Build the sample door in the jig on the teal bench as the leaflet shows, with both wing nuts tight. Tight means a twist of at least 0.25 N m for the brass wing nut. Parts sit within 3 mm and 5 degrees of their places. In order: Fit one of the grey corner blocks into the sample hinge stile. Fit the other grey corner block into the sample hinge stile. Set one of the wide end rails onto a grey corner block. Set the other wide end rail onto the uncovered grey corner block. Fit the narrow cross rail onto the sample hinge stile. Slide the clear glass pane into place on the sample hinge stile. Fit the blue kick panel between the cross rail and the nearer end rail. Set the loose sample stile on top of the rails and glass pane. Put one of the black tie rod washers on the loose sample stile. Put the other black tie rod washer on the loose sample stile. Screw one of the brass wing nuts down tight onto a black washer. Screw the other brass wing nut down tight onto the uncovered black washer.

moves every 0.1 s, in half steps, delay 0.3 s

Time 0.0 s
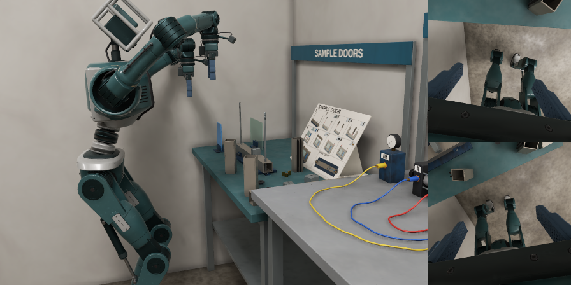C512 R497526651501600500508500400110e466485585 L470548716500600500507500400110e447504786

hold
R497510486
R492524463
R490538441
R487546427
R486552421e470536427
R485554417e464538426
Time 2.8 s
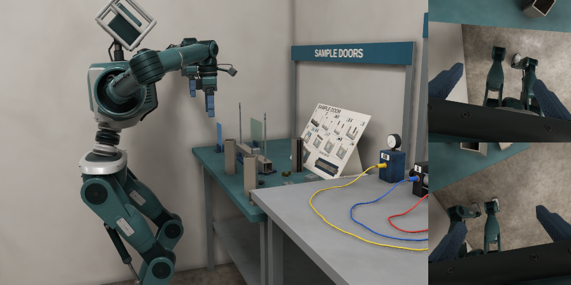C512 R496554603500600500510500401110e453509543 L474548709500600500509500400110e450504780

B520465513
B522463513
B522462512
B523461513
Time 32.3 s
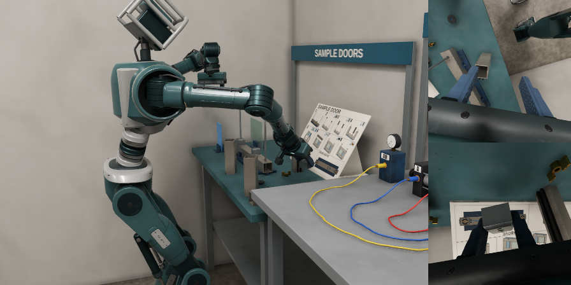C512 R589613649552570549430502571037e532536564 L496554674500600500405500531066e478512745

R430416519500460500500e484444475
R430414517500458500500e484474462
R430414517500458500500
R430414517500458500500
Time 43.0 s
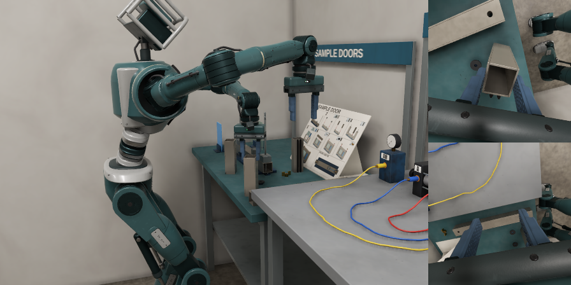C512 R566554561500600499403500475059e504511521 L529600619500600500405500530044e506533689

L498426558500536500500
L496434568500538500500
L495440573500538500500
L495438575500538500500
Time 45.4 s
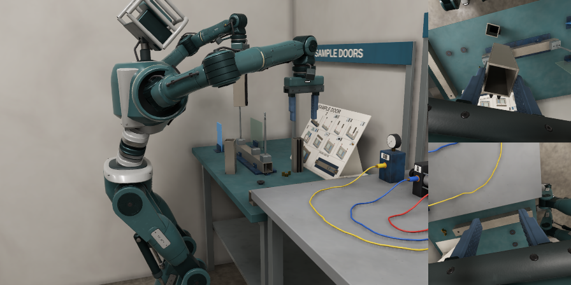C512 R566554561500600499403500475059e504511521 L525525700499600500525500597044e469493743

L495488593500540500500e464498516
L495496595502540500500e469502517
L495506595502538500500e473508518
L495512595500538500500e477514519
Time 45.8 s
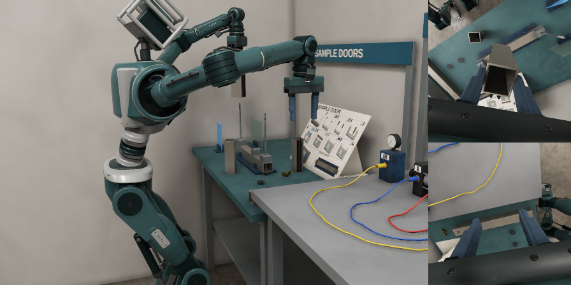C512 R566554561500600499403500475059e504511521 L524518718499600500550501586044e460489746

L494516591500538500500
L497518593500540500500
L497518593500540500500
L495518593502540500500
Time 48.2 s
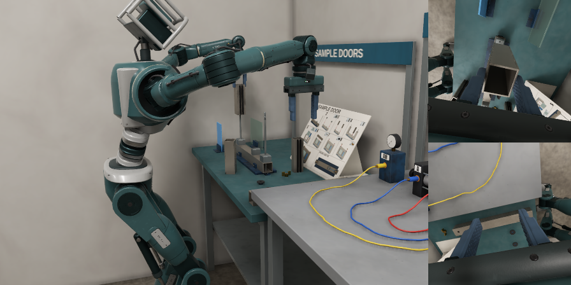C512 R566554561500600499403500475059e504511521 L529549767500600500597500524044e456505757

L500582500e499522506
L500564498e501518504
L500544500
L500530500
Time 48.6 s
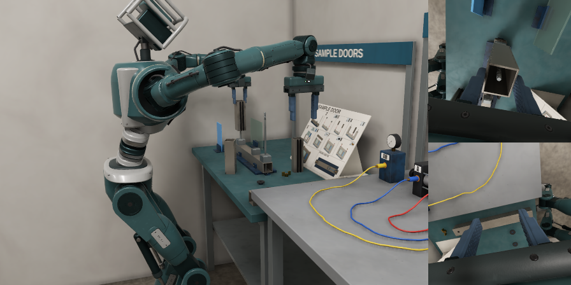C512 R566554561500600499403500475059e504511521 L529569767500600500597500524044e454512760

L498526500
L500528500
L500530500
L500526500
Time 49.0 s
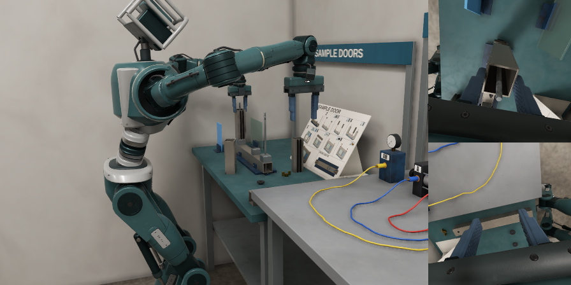C512 R566554561500600499403500475059e504511521 L529578767500600500597500524044e455516761

L500518500
L500510500
hold
L500498500
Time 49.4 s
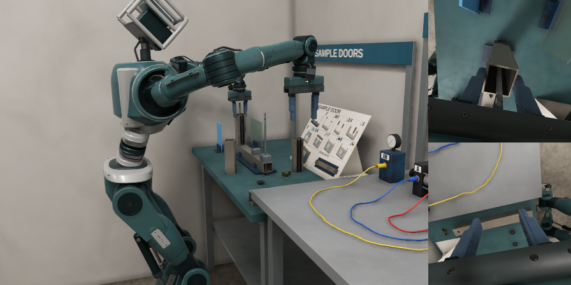C512 R567554561500600499403500475059e504511521 L529585767500600500597500524044e455518761

hold
hold
hold
L500500500500500500525
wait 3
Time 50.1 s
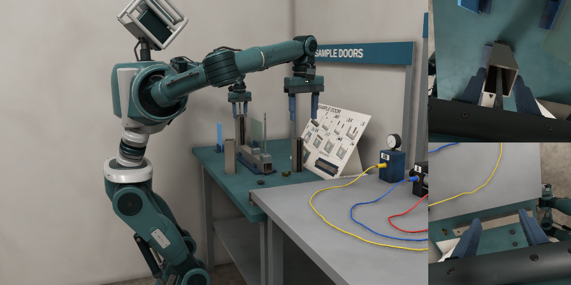C512 R566554561500600499403500475059e504511521 L529586767500600500597500524044e455518761

hold
hold
L500482500
L500450500
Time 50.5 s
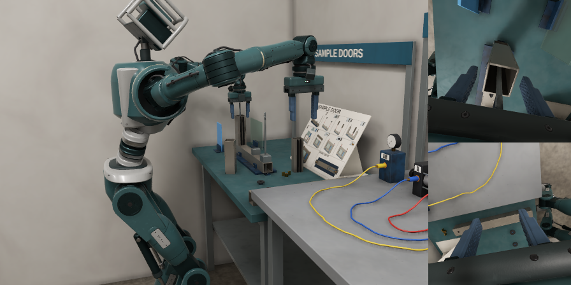C512 R566554561500600499403500475059e504511521 L529586767500600500597500524069e455518761

L500418500
L500402500
L497406484500504500500e494462493
L491432457500510500500
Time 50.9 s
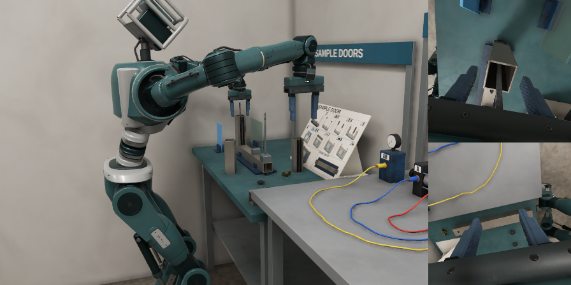C512 R567554561500600499403500475059e504511521 L529581767500600500597500524069e455517761

L485470430500514500500
L482506412500516500500
L480530402500516502500
L480538394498518502500
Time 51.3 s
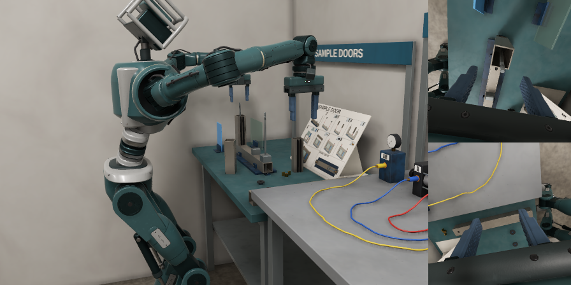C512 R567554561500600499403500475059e504511521 L528564764500600500598500522069e453510760

L480536394498518500500e505498497
L478536396498518500500
L478536394498518500500
L480536396498516500500
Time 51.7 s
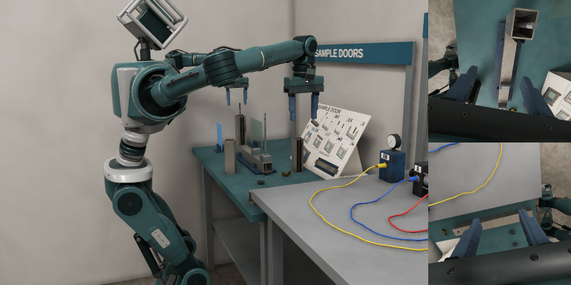C512 R566554561500600499403500475059e504511521 L524566746500600501599500511069e451511761

L478536394500518500500
L478536396500518500500e545492478
L479534398498518500500e550490473
L482534402498516500500
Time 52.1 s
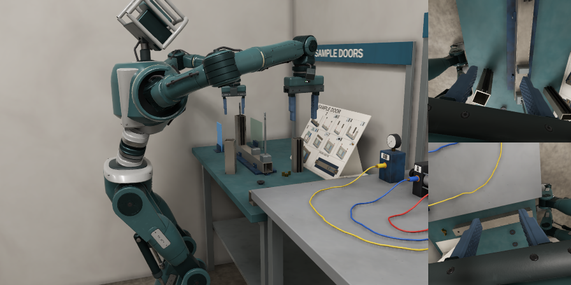C512 R566554561500600499403500475059e504511521 L519574721500600500600500496069e455510759

L485530417498514500500
L487522437498510500500
L492512461498506498500
hold
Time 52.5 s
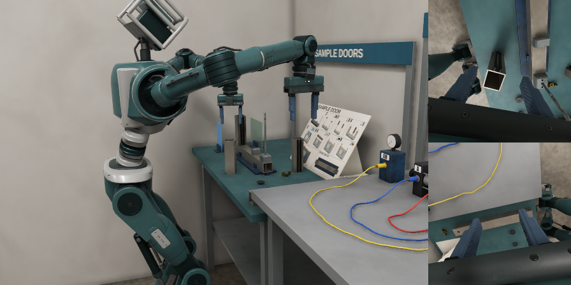C512 R566554561500600499403500475059e504511521 L514582700500600500599500483069e466509754

L500500498500500500500
hold
hold
L500522500
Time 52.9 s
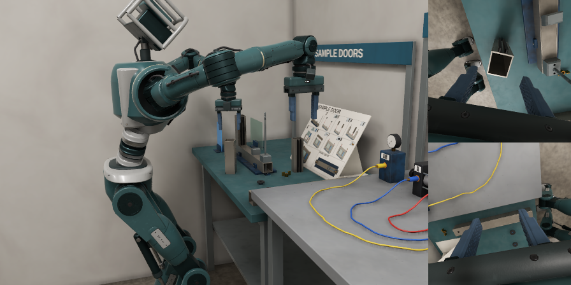C512 R566554561500600499403500475059e504511521 L512585691500600500598500478069e471509750

L500544500
L500550500
L502542500
L500538500e511514496
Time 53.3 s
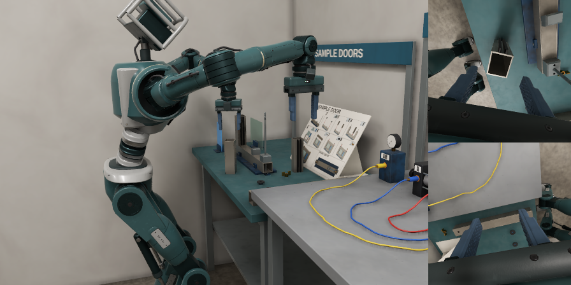C512 R566554561500600499403500475059e504511521 L513586691500600500598500479069e472510750

L498536500e509510496
L500526500
L500518500
hold
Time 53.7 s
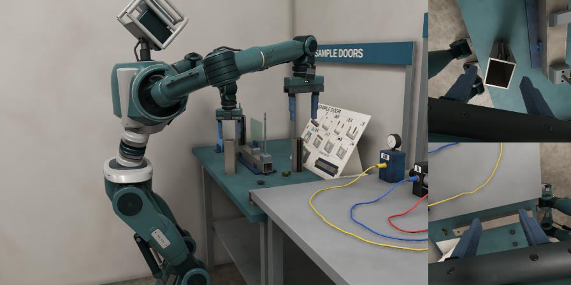C512 R566554561500600499403500475059e504511521 L513596691500600500598500479069e475514749

hold
hold
L500500500500502500466
hold
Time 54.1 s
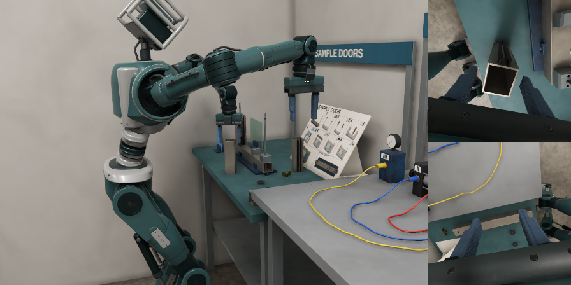C512 R566554561500600499403500475059e504511521 L513600691500600500598500479069e476516749

L500500500500500500500
hold
hold
hold
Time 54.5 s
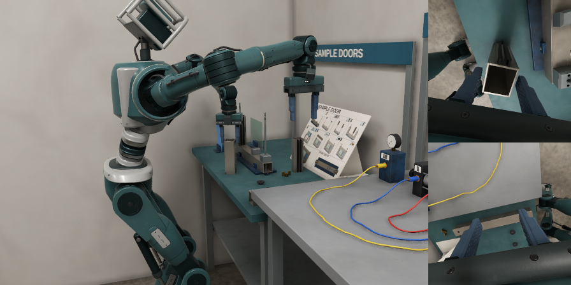C512 R566554561500600499403500475059e504511521 L513600691500600500598500478050e476516749

L500484500
L500456500500496500500
L506426499500492500500
L514406499500488500500
L522398499500484500500e486452493
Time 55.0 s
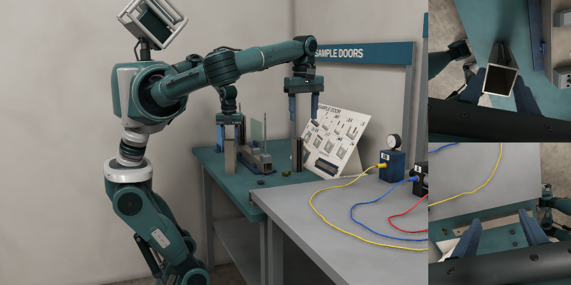C512 R567554561500600499403500475059e504511521 L513599691500600500598500478044e475515749

L526398499500484500500e491454488
L530398498500484500500e495456485
L530400498500482500500e496458482
L530400498502482498500
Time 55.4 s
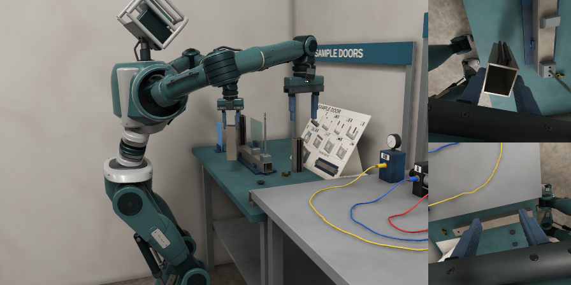C512 R566554561500600499403500475059e504511521 L514584691500600500599500485044e472508749

L528398498502484498500
L529398500500484500500
L531400500500482500500
L536402499500482500500e509460463
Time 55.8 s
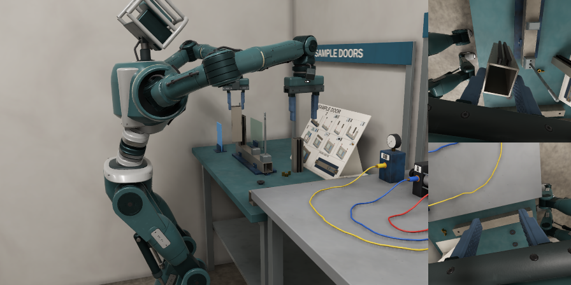C512 R566554561500600499403500475059e504511521 L521560690500600500600500499044e471499745

L540406496500484500500e511460457
L550418496500484498500
L561440498502484498500
L561466499502488500500
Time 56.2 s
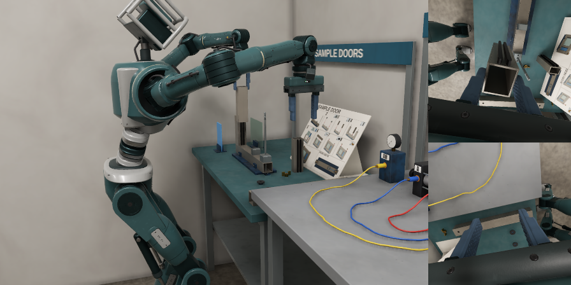C512 R566554561500600499403500475059e504511521 L528539690499600500599501511044e472491739

L551486498500492500500
L530498498
L513500501500498498500
hold
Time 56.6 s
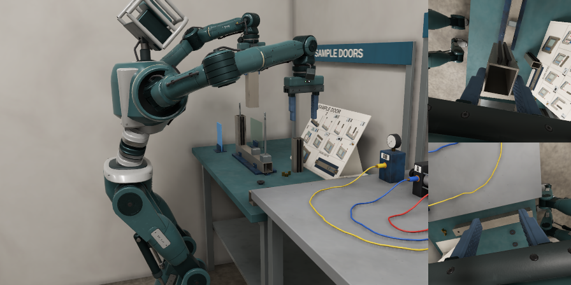C512 R566554561500600499403500475059e504511521 L539526689499600500598501522044e478487729

hold
hold
L516502480
L533508464
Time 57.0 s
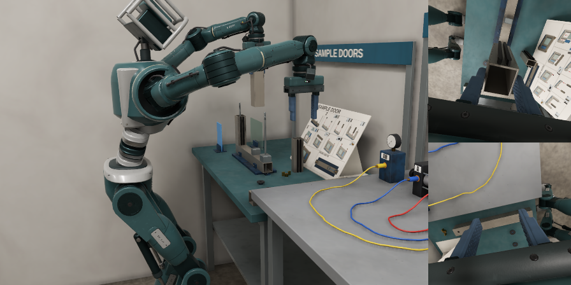C512 R566554561500600499403500475059e504511521 L543526689500600500597500524044e481488727

L537528462
L526552470502500500500
L513576485
L504590497e510526516
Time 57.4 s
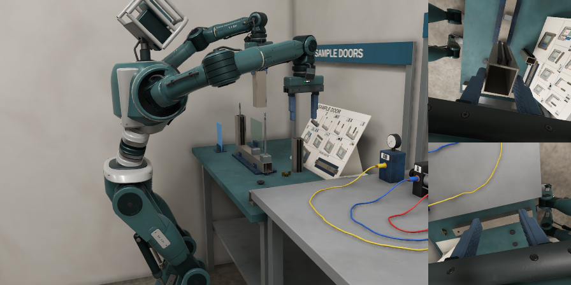C512 R566554561500600499403500475059e504511521 L547527686500600499597500524044e484488723

L500596502
L500598500
L500596498
L500596500
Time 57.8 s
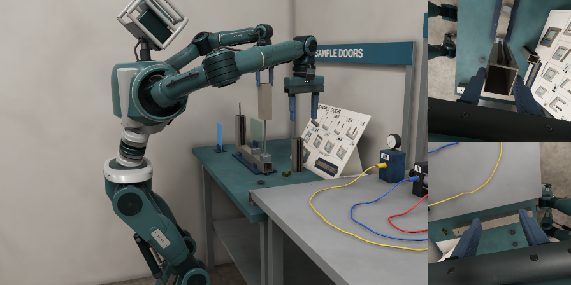C512 R566554561500600499403500475059e504511521 L550541682500600500597500524044e488493722

L498592500
L498584500
L498564500e508520500
L500544500e506514499
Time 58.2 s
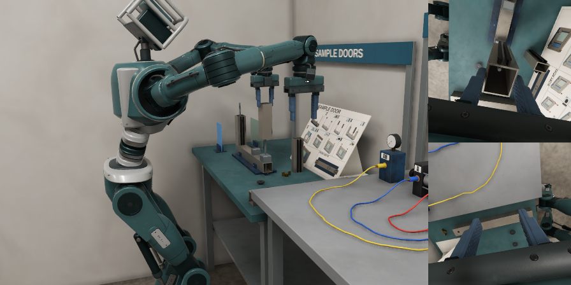C512 R566554561500600499403500475059e504511521 L550562682500600500597500524044e490501726

L500528498e506512499
L500528500e506514499
L500528500
L500528500
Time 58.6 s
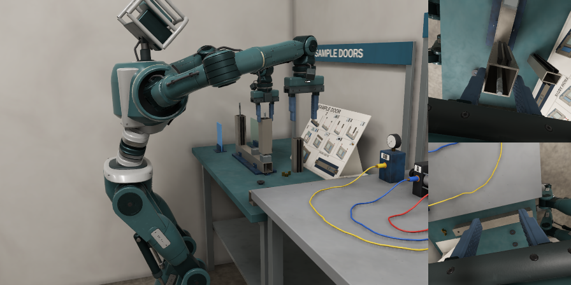C512 R567554561500600499403500475059e504511521 L550577682500600500597500524044e492507726

L500526500
L500520500
L500510500
hold
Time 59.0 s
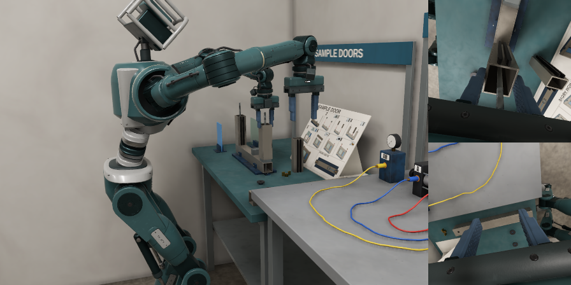C512 R567554561500600499403500475059e504511521 L550582682500600500597500524044e493510726

hold
L500502500500500500525
hold
hold
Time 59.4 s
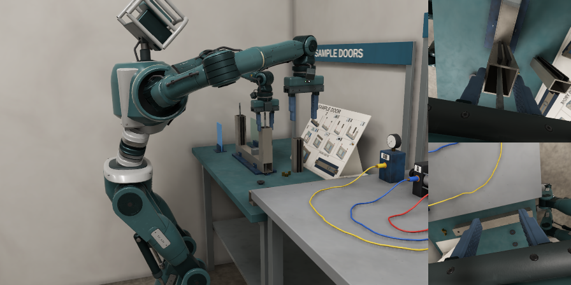C512 R566554561500600499403500475059e504511521 L550586682500600500597500524044e493511726

hold
hold
hold
L500484500
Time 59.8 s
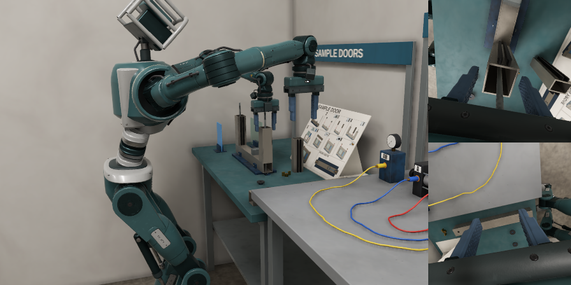C512 R566554561500600499403500475059e504511521 L550586682500600500597500524069e493511726

L500458500
L500428500
L500408500
L500404500
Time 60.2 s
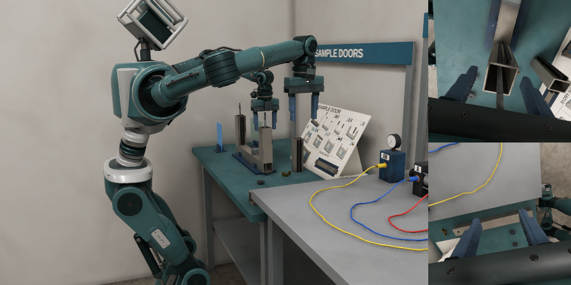C512 R567554561500600499403500475059e504511521 L550584682500600500597500524069e493511726

L500408500
L500422500e489462488
L500442500
L500464500
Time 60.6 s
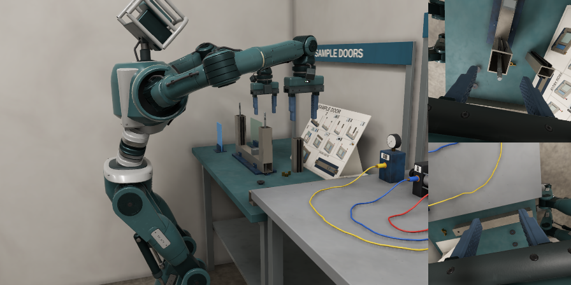C512 R566554561500600499403500475059e504511521 L550565682500600500597500524069e491504726

hold
L500498500
hold
hold
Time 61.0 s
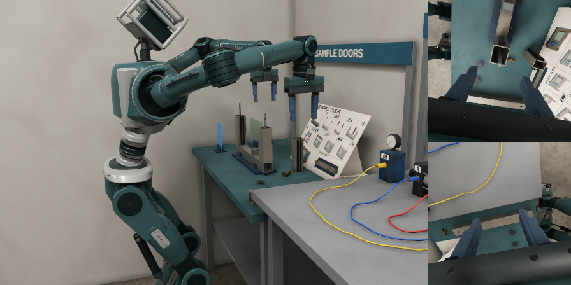C512 R566554561500600499403500475059e504511521 L550554682500600500597500524069e489498724

B502502498
B506508491
B513516481
B520523472
B525528466
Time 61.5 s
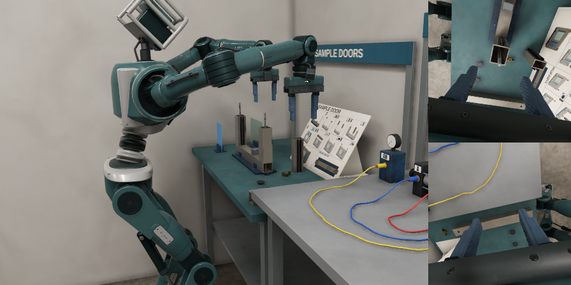C512 R566554561500600500403500475059e504511521 L551554682500600500597500523069e489498725

B526530463
B525530464
B522525469
B516519477
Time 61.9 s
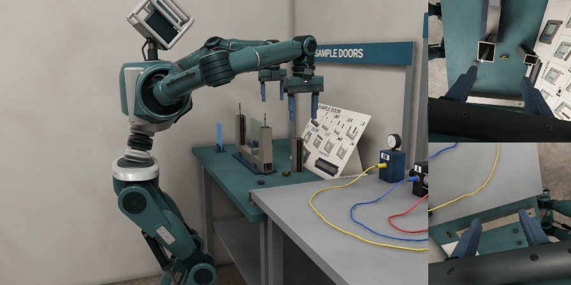C512 R566554562500600500402500482059e501511526 L559554683500600500599500516069e501498730

B508510488
hold
hold
hold
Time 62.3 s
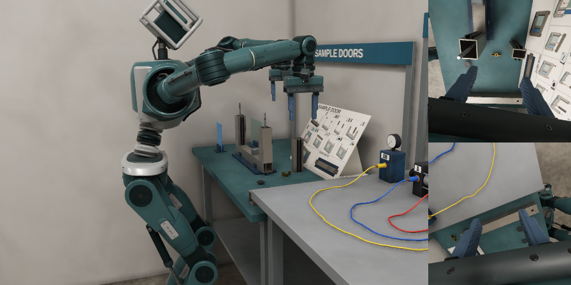C512 R566554562500600499400500492059e498511533 L570555684500600500600500507069e516498736

hold
hold
hold
hold
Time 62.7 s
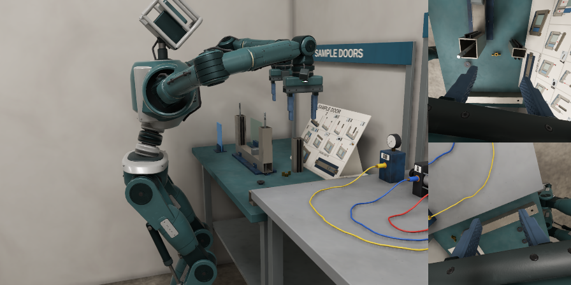C512 R566554562500600499400500492059e498511533 L570554684500600500600500507069e517498736

L511524502500498500500
L523550503500494500500
L532574506500492500500
L538582504500492500500
L538586506500492500500
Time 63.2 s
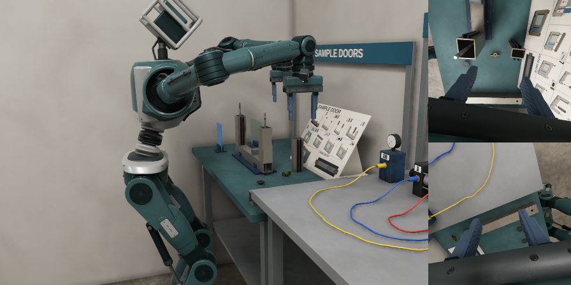C512 R566554562500600499400500492059e498511533 L571557684500600500600500508069e517498736

L540588506500492500500
L536580507500492500500
L531568504500494500500
L523548503500496498500
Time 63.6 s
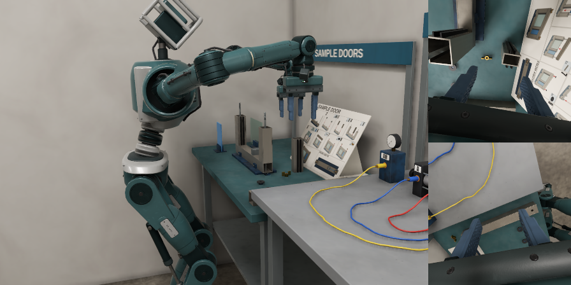C512 R566554562500600499400500492059e498511533 L579574685499600500599501514069e522508733

L515532501500496498500
L506516501
hold
hold
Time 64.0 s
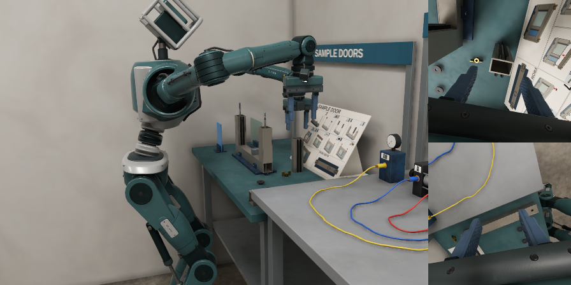C512 R566554562500600499400500492059e498511533 L585587686499600500598501518069e526517729

hold
L500516502
L500536500
L500546500500498500500
L502542500
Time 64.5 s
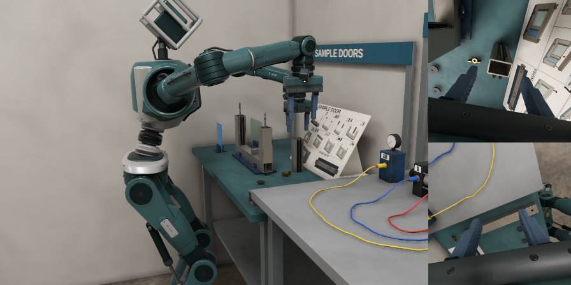C512 R566554562500600499400500492059e498511533 L586589686499600500598501519069e526518728

L500540500
L500538500e504514491
L500530500
L500518500
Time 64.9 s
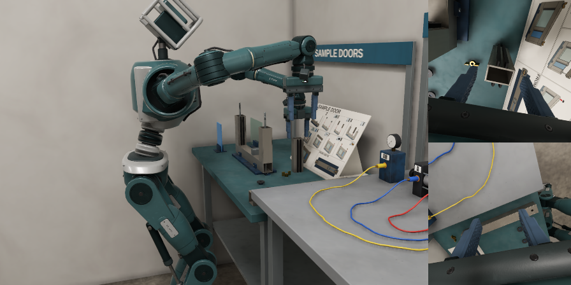C512 R566554562500600499400500492059e498511533 L586597686499600500598500520069e527523728

L500510500
hold
hold
hold
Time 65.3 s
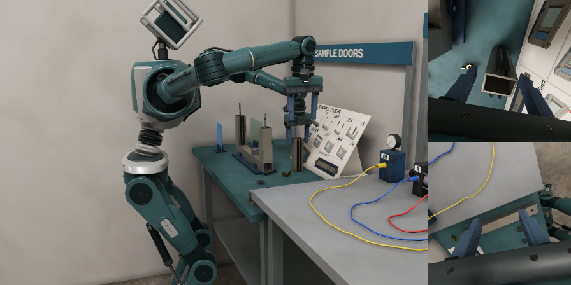C512 R566554562500600499400500492059e498511533 L586603686499600500598500520069e527525727

L500498500500500500466
hold
L500500500
hold
hold
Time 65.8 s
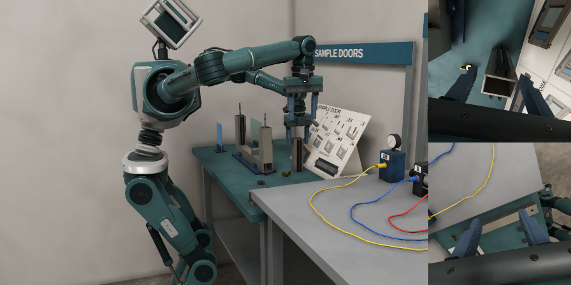C512 R566554562500600499400500492059e498511533 L586603686500600500598500520064e527526726

hold
hold
hold
L500484500
